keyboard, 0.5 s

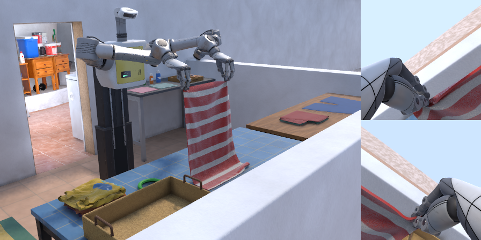R 17 321 1655, 16 98 -15, 69 -22 -69, 0, tips 17 42 135, 26 53 135, 7 55 136, -11 51 131. L 237 321 1877, 15 98 -15, -69 22 69, 0, tips 17 -44 134, 25 -55 136, 3 -55 136, -11 -51 131. Base. Camera 810, -1 28 96, 100 3 0

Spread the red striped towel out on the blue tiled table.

R> a41 f47 w40 i1 L> a41 f48 w41 i1 j1
